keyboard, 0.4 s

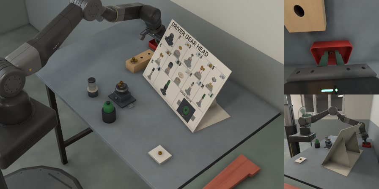R 98 1222 1721, 26 94 24, -68 0 74, 23. Base. Camera 2022, 0 67 74, 100 0 0

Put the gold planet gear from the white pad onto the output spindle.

> r17 z15
